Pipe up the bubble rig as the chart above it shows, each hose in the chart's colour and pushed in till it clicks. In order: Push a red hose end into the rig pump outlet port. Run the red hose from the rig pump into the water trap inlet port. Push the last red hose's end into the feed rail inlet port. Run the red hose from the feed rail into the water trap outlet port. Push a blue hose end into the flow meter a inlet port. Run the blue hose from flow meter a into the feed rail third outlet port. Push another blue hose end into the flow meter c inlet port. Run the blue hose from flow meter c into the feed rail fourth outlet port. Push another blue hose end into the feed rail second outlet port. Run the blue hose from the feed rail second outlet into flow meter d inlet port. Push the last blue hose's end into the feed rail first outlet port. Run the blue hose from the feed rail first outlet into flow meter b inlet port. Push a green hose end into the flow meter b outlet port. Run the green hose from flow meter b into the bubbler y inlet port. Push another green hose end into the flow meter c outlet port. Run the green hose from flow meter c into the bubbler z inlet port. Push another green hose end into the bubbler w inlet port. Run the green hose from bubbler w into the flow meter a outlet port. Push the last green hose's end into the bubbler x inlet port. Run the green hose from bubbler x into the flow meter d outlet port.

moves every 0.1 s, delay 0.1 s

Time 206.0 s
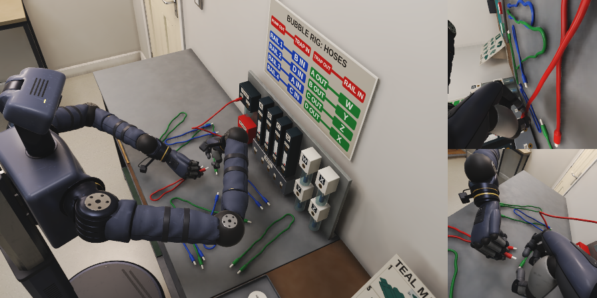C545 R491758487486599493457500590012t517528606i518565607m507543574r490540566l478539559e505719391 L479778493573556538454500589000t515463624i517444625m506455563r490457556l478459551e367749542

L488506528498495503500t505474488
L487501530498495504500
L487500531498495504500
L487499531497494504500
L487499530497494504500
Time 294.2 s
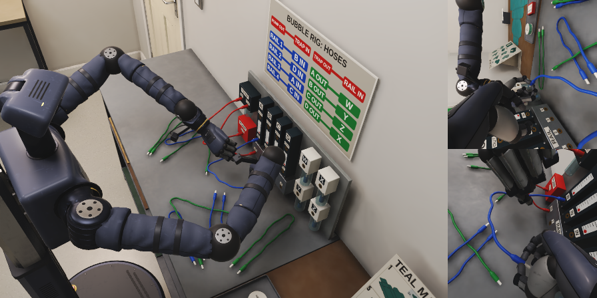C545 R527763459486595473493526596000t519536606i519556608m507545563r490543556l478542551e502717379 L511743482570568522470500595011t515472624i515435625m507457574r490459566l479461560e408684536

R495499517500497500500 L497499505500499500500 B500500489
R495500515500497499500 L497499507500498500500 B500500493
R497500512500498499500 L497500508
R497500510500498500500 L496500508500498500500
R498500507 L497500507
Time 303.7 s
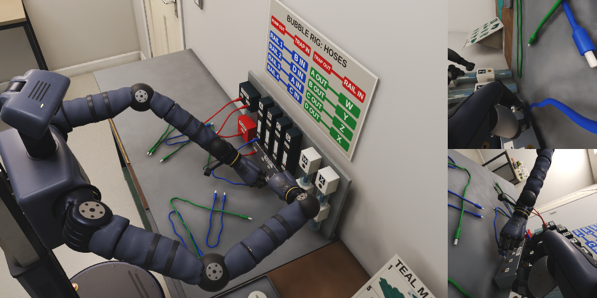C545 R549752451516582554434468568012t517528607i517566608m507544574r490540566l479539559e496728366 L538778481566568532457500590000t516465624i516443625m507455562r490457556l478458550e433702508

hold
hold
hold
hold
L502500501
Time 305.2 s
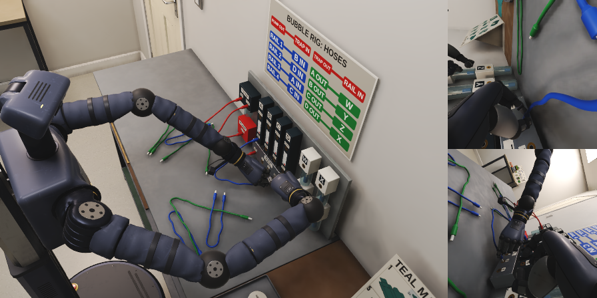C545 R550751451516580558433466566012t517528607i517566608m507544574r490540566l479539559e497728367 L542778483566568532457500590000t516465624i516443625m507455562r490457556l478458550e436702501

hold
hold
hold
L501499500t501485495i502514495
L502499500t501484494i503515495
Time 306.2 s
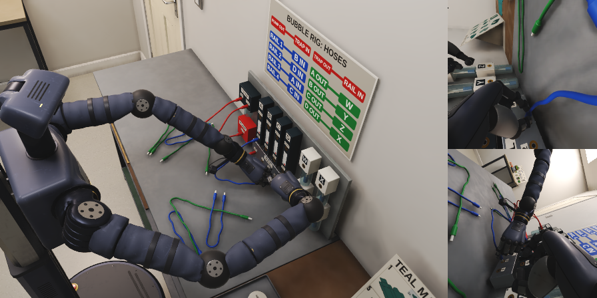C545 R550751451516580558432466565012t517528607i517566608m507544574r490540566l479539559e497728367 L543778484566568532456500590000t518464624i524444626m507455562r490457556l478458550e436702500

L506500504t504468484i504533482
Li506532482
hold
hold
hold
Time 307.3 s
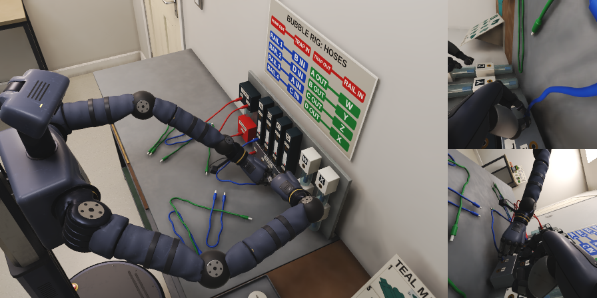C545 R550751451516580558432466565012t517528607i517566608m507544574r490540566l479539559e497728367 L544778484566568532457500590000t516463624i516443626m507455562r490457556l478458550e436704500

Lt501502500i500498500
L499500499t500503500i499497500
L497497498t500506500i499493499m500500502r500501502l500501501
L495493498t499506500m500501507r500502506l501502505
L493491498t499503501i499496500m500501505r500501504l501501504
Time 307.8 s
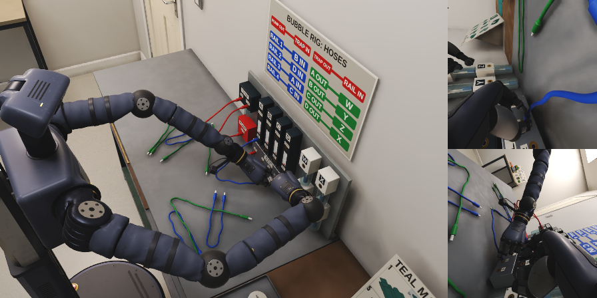C545 R550751451516580558432466565012t517528607i517566608m507544574r490540566l479539559e497728367 L543778484566568532456500590007t516469624i516439626m507455563r490458556l478458551e435703503

L493491498m500503505r500502504l501501505
L496494499t500499500m500502504r500501505l500500503
L499498499i500501500l500500503
Ll500500502
Lm499499502r500500502
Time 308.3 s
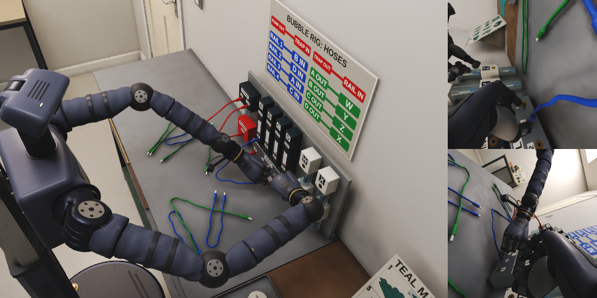C545 R550751451516580558432466565012t517528607i517566608m507544574r490540566l479539559e497728367 L541774483566568532456500590010t515471624i515434626m507458571r490460564l478460557e434699505

L500501500i500502500m499498503l501501502
L500505501t500495499i501506498m500498502r500499500l501501501
L500510502t500499500i500502500r500499500
L501511503t500495499i501506499r500500499
L501508503t501491497i502510497m500500497r500500497l500500497
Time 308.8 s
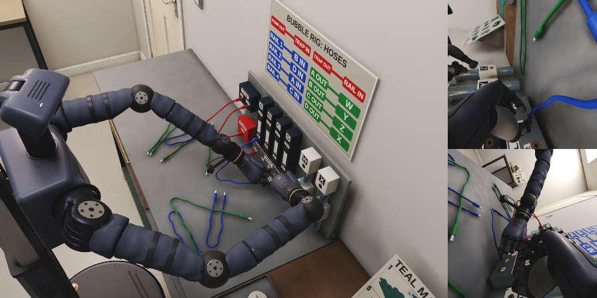C545 R550751451516580558432466565012t517528607i517566608m507544574r490540566l479539559e497728367 L541777483566568532457500590006t515469624i516439625m507456574r490459566l479461559e434701505

L500504501t500501500i500498500m500500501r500500501l500500501
Li498494501r500500501l500500501
Lt499506502i498493502
Li499497501
hold
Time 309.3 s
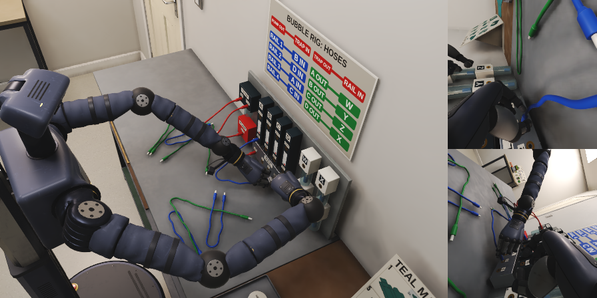C545 R550751451516580558432466565012t517528607i517566608m507544574r490540566l479539559e497728367 L541779484566568532457500590007t515469624i515437625m507456575r490460566l479461560e434704505

Lt500498500i501503500
Lt500494500i501506500
Li501506500
Lt500495500i501506500
Lt500496500i500502500
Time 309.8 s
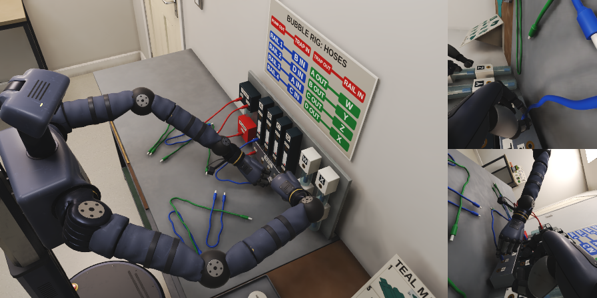C545 R550751451516580558432466565012t517528607i517566608m507544574r490540566l479539559e497728367 L541779484566568532457500590000t515464624i516441626m507456575r490460566l479461560e434704505

Lt500496500i500501499
Lt500498499i500506498
Lt500494498i501510498m500500497r500500498l500500498
Li501510498r500500497l501500497
Lm500500497r500500497
Lt501492498i502510497m500500497r500500497l501499497
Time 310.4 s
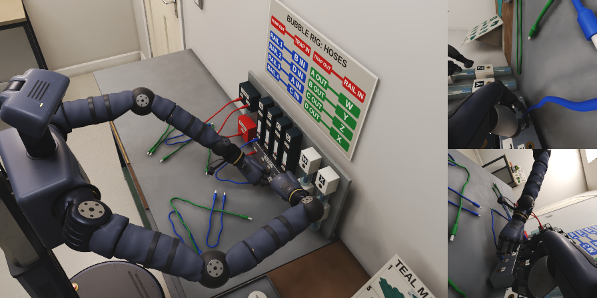C545 R550751451516580558432466565012t517528607i517566608m507544574r490540566l479539559e497728367 L541779483566568532457500590000t515463625i516444626m507456572r490460564l479461558e434704505

Lm500500497r500500497
Lt501491497i502511496m500500497r500500497l500500498
Lt500490497m500500497r500500497l500500498
Lt500489497i501512496m500500497l500500498
Lt501489496i502513495m500500497r500499498l500499498
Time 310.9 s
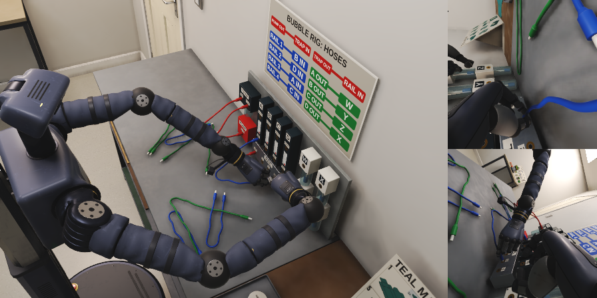C545 R550751451516580558432466565012t517528607i517566608m507544574r490540566l479539559e497728367 L541779483566568532457500590000t515463625i516444626m507456568r490460559l479460554e434704505

L501500502t502478491i504524490
L503500503t504466482i507536480r499498500
L503500504t505460477i508541474m500499499r499498499l500499500
L504500505m500499499l500499499
Lm500499498r500499498
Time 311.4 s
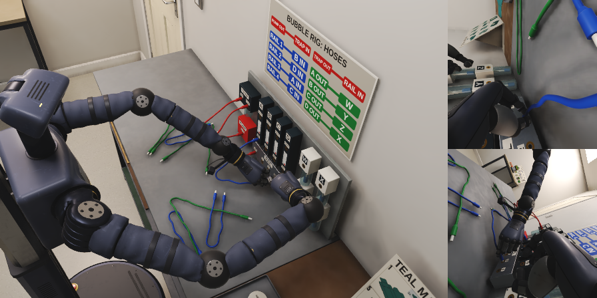C545 R550751451516580558432466565012t517528607i517566608m507544574r490540566l479539559e497728367 L541779484566568532457500590000t516462624i517445626m507456565r490458558l478459552e434704505

L505499506e500504501
hold
hold
L505499506
hold
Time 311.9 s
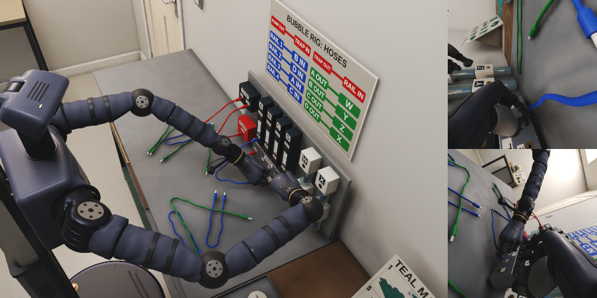C545 R550751451516580558432466565012t517528607i517566608m507544574r490540566l479539559e497728367 L541779484566569531457500590000t516461624i517445626m507455563r490457556l478458551e434705505

hold
L507499506
L508498505
L509498507
L510498509
L511499511
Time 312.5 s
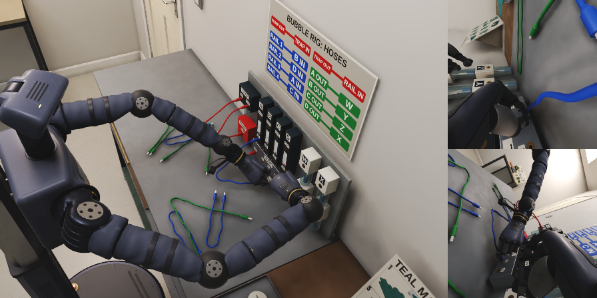C545 R550751451516580558432466565012t517528607i517566608m507544574r490540566l479539559e497728367 L542779483566569531457500590000t516461624i517445626m507455563r490457556l478458551e435705504

L512499512
Re499500500 L512499512e500510498
L510499513e500510501
L510499514e501507498
hold
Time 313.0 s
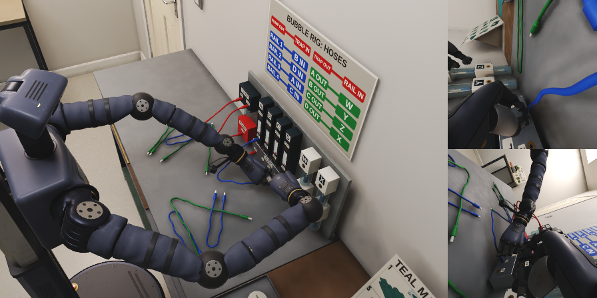C545 R549750451516580558432466565012t517528607i517566608m507544574r490540566l479539559e497728367 L543779484565569530458500591000t516460624i517445626m507455563r490457556l478458551e435707503

hold
hold
L505499508t504463479i507540475
L501499503t502476489i504527486m500501503r500501502l500501501
L500499501t499498498i500504496m500502507r500501504l501502505
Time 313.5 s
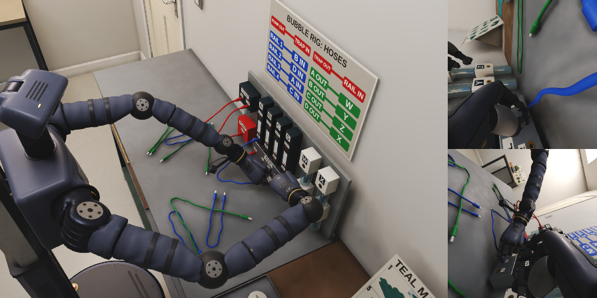C545 R550751451516580558432466565012t517528607i517566608m507544574r490540566l479539559e497728367 L543779484566569531457500590000t516460624i517445626m507455563r490457556l478458551e435707504

L499499501t499511501i498491499m499499508r500502508l501502506
Lt499513501i498490499m500502505r500502507
L499497499t499512501i498491500m500501504
L495492497t500504500i499495500m500501503r500500502l500500502
L490485494i500500501
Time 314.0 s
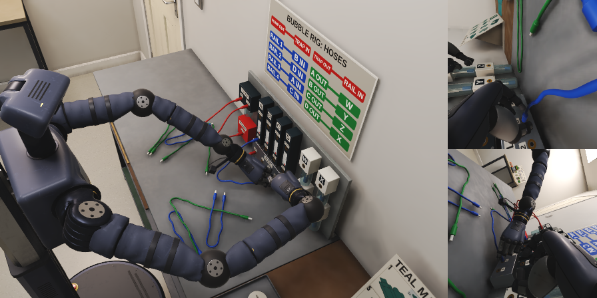C545 R550751451516580558432466565012t517528607i517566608m507544574r490540566l479539559e497728367 L543778484566568532456500590013t515473624i515433625m507457573r490460565l479461557e434705505

L483477492t500499500i500502500r500500501l500500502
L476472489i500502500
L470470486
L465470484
L463470483e483465515
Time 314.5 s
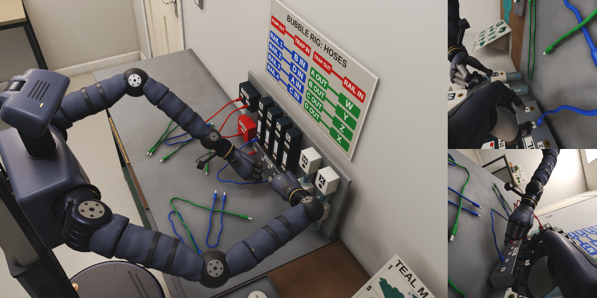C545 R550751451516580558432466565012t517528607i517566608m507544574r490540566l479539559e497728367 L531765478566568532457500590012t515472624i515434625m506457574r490460566l478461560e430689512

L463470482e482469514
L462472482e482471511
L462476482e483472507
L465483483e486481507
L470491486e490493510
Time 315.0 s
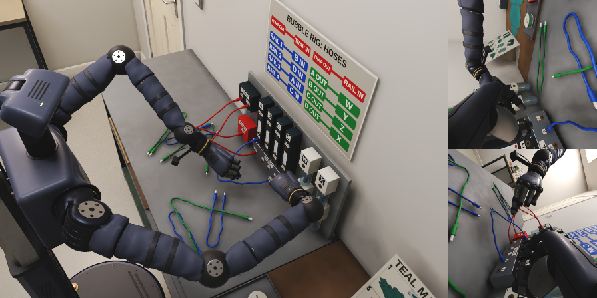C545 R550751451516580558432466565012t517528607i517566608m507544574r490540566l479539559e497728367 L511750469566568532457500590012t515472624i515434625m506457574r490460566l478461560e420673519

L479497490
L487499494
L493500497
hold
hold
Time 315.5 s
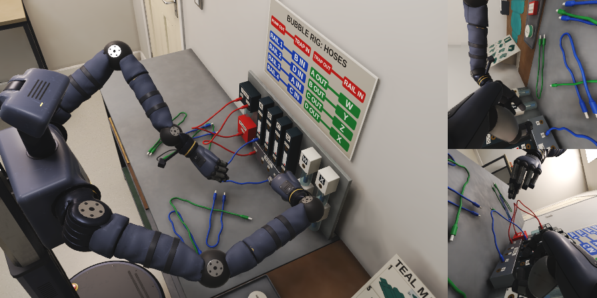C545 R550751451516580558432466565012t517528607i517566608m507544574r490540566l479539559e497728367 L502749465566568532457500590012t515472624i515434625m506457574r490460566l478461560e417671522

hold
Le500507505
Le499518514
Le499527519
L500500500e499532519
Le498536519
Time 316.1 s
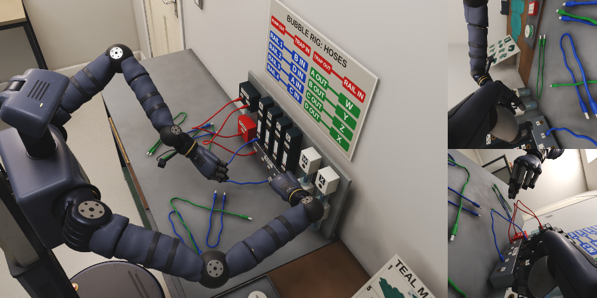C545 R550751451516580558432466565012t517528607i517566608m507544574r490540566l479539559e497728367 L502749465566568532457500590012t515472624i515434625m506457574r490460566l478461560e417681529

Le498539517
Le498540514
Le498542511
Le497545509
Le497541505
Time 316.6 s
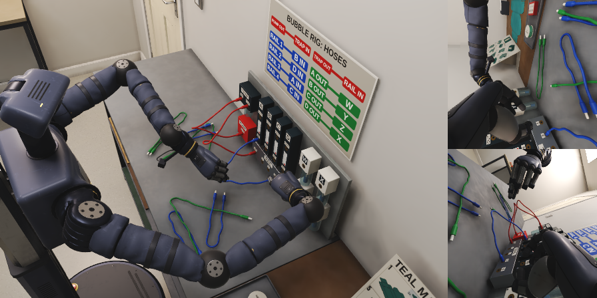C545 R550751451516580558432466565012t517528607i517566608m507544574r490540566l479539559e497728367 L502749465566568532456500590012t515472624i515434625m506457574r490460566l478461560e416698535

hold
L500500500
hold
hold
hold
R494498494i500499500 L491504501499501502500t500497499i500503499
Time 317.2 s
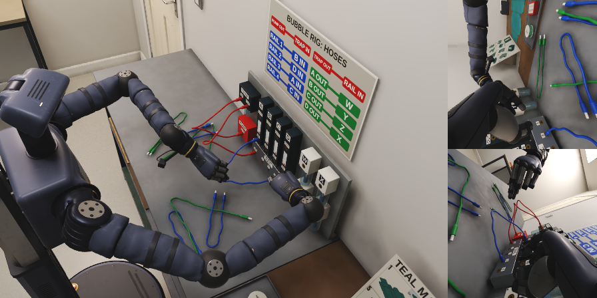C545 R550751451516580558432466565012t517528607i517566608m507544574r490540566l479539559e497728367 L502749465566568532456500590012t515472624i515434625m506457574r490460566l478461560e415708536

R487496488 L482508502497502505500t501492498i501508498m500500499r500500498l501500499
R477494483498498500500 L472513503496502507500t500497499i500503499m500499500r500500499l501500500
R470494483495496500500 L464516504496502509500t500493498i501507498m500500498r500499498l500500498
R468495490491494501500 L458519505496503511500t501488496i502512496m500500497r500500497l500500497
R469497499488492502500 L455521506495504512500m500500497r500500497
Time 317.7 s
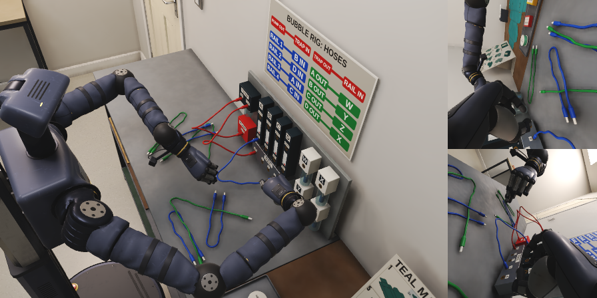C545 R541749445515582556431468565012t517528607i517565608m507544574r490540566l479539559e493728357 L491754466560576527459500591003t515466623i516440624m506456573r490460565l479461559e409709541

R471499505486490502500e505489505 L453523506495504512500t499509503i498490503m500500502r500500502l500500502
R473500508485490501500 L453523506495503513500t499512504i498488504m500500502r500500502l500500502
R474500508485491500500 L454522506495503513500m500500502r500500502
R473500508486492500500 L455522505496504513500m500500502r500500502l500500501
R472500508486492500500 L460519504496503511500
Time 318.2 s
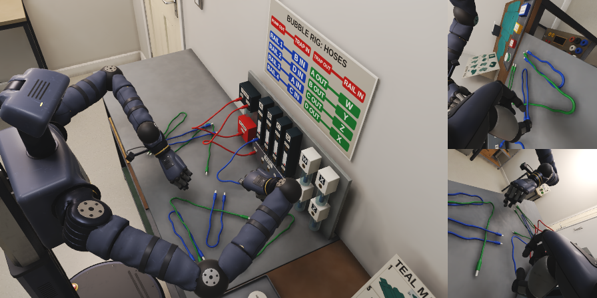C545 R524749446506594533420485558012t517528607i517565608m507544574r490540566l479539559e496723360 L463768468541590515466500594009t515470624i515436625m507457573r490460565l478461558e393712551

R473500508485492500500 L468516504497503509500r500500501
R477501507487493500500 L478511503498502507500
R481500506490495499500 L486507502499501505500
R487500504493497499500 L493503500
R491500502495498500500
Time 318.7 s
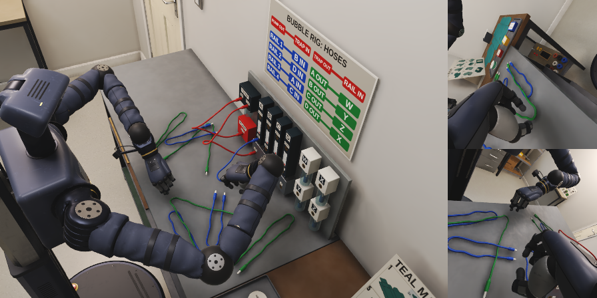C545 R512750448504599512414497551012t517528607i517565608m507544574r490540566l479539559e498721366 L450774470530595509470500595010t515471624i515436625m507457574r490460566l478461559e388713554

hold
hold
R500500500
hold
L501501500t500499500i500501500
L504505500t501492498i501508498m500500499r500500499
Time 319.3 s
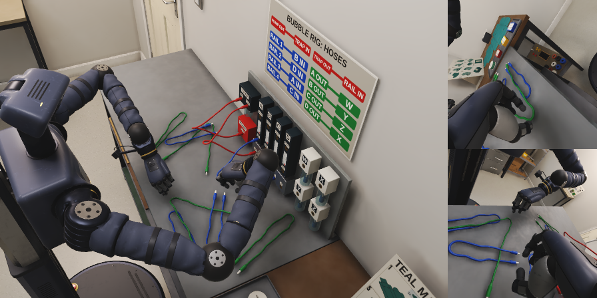C545 R510750449504600508413500549012t517528607i517565608m507544574r490540566l479539559e498720368 L449774469529595509470500595010t515471624i515436625m507457574r490460566l478461559e387713554

L508510499t500497500i500502500m499500500r499500500
L512515498t500491497i501509497m500500499r500500499l501500499
L514519498t499502501i499498501m500500501r500500501l501500500e512506494
L512519499e509507495
L509515501
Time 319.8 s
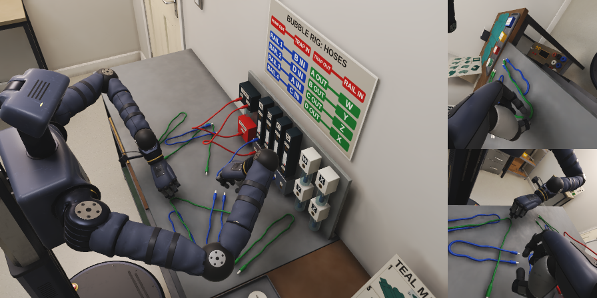C545 R510750449504600508413500549012t517528607i517565608m507544574r490540566l479539559e498720368 L455782469529595509470500595002t515465623i516441625m506457574r490460566l479461559e391716552

L504511501i500498500
L501506501m500500499
Lr500500499
hold
L500502500t501500500
hold
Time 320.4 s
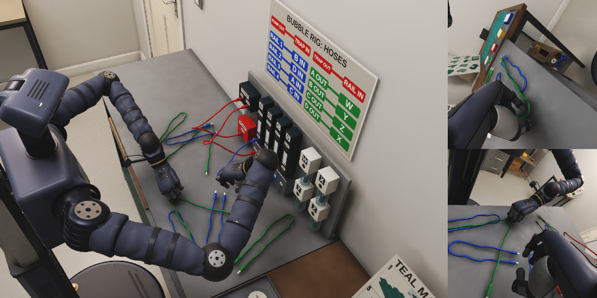C545 R510750449504600508413500549012t517528607i517565608m507544574r490540566l479539559e498720368 L457785469529595509470500595006t515468624i516439625m506456574r490460566l479461559e393719551

Lt501496500i500502501
Lt500495500i500503501
Lt500495500i500504500
Lt500495500i501507500
Lt500495500
Lt500495500i501508499
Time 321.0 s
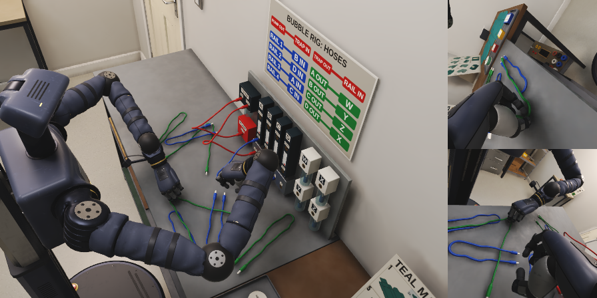C545 R510750449504600508413500549012t517528607i517565608m507544574r490540566l479539559e498720368 L457785469530595509470500595000t515463625i516442626m506457574r490460566l479461559e393719551

Lt500495500i502509498
Lt500494500i502509498
Lt500494499
Lt500494497i501510497
Lt501489495i502516494m500500497r500500498l500500498
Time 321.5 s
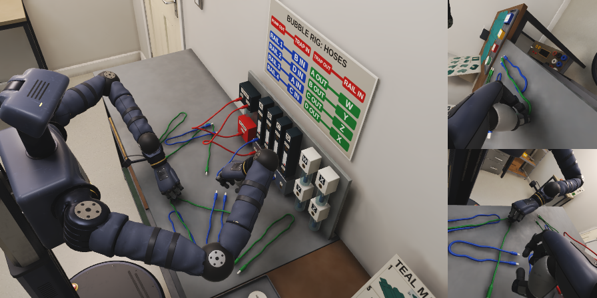C545 R510750449504600508413500549012t517528607i517565608m507544574r490540566l479539559e498720368 L457785469530595509470500595000t515458626i517444627m506457574r490460566l479461559e393719551

Lt501483493i503521492r500500497
Lm500500497r500500497l500500497
L499503502t501480492i503522491m500500497r500500497
L494503504t500477491i501524490m500500497r500500497l501499498
L490503507i501525489m500500497r500500497l501499498
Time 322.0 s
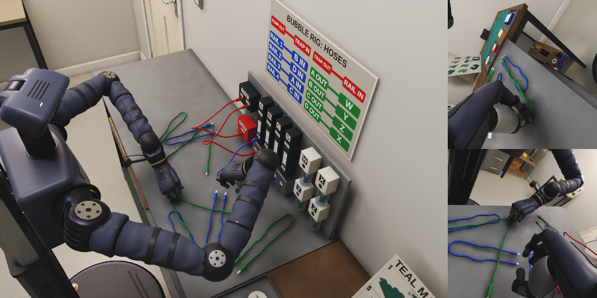C545 R510750449504600508413500549012t517528607i517565608m507544574r490540566l479539559e498720368 L457785469530595509470501595000t517460625i519446627m506456570r490460562l479461556e393719551

L483501512i503524489m500500497r500500497l500499498
L476500517t502477490m500500497l500500498
L473500520m500500497r500499497l500500498
L473499521i504525489l500499498
L475499522m500499498
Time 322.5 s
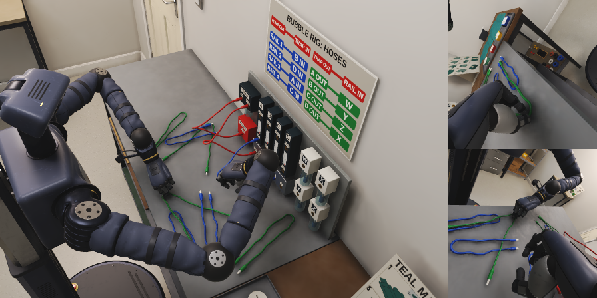C545 R510750449504600508413499549012t517528607i517565608m507544574r490540566l479539559e498720368 L448785475530595509470500595000t516460625i517446626m506456565r490460558l479460553e382717556

L477498523t502480492i504522491r499499499l500499499
L478499525t501486495i503516494m500499499
L480499526t501488496i502514495r500498499
L482500528
L483500528
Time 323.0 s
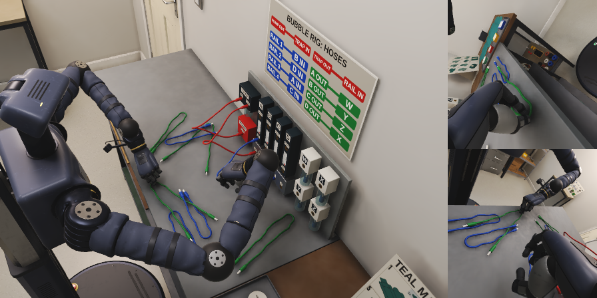C545 R510750449504600508413499549012t517528607i517565608m507544574r490540566l479539559e498720368 L435784488530595509470500595000t515460625i516446626m506455563r490458556l478458551e362713560

L484500529e467490500
L485500529
L485500529
L484501529
L485501529
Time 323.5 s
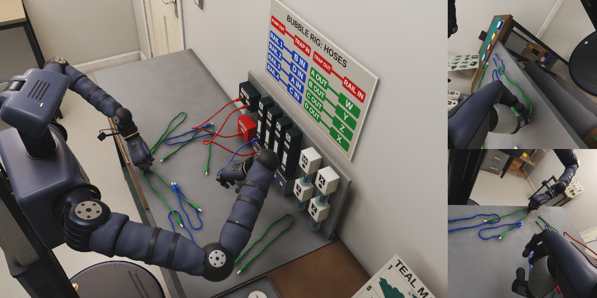C545 R510750449504600508413499549012t517528607i517565608m507544574r490540566l479539559e499720368 L426784505530595509469500595000t515460625i516446626m506455563r490457556l478458551e340709559

L486500527
L489500520
L493500512
L498500506
L500500502
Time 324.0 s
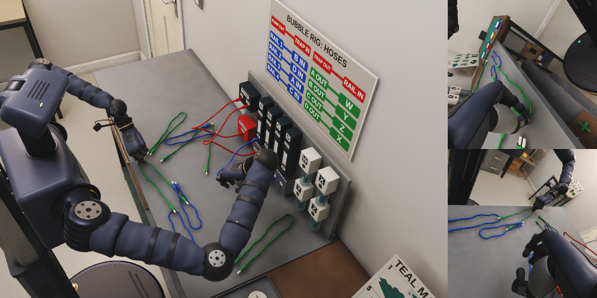C545 R510750449504600508413500549012t517528607i517565608m507544574r490540566l479539559e499720368 L420784515529595509470500595000t515460625i516446626m506455563r490457556l478458551e331709556

hold
hold
hold
Lt501490497i502512496m500500501r499500501
L500500500t501499498i501503498m500501505r499500503l501501503
Lt500508499i499492499m500502508r500502508l501503505
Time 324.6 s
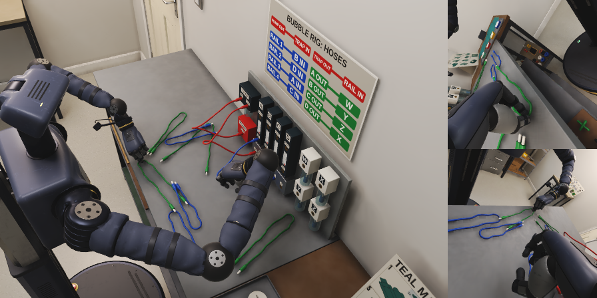C545 R510750449504600508413500549012t517528607i517565608m507544574r490540566l479539559e499720368 L420784516529595509470500595000t515460625i516446626m506455564r490457556l478458551e331709556

Lt500511499i499489499m500500506r500501506l500502504
Lt500511500i499488500m500499504r500501503
Lt500506500i499494500m500500502r500500502l500500502
Lm500500502r500500502
Lm500500502r500500502
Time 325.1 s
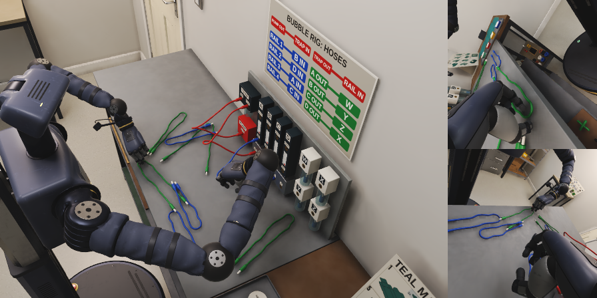C545 R510750449504600508413500549012t517528607i517565608m507544574r490540566l479539559e498720368 L420785516529595510470500595012t515472624i515434625m507456572r490459563l478461556e331709556

Ll501500502
Lr500501501
Lr500501501
hold
L500497500
L500492500
L500484500
L500475500
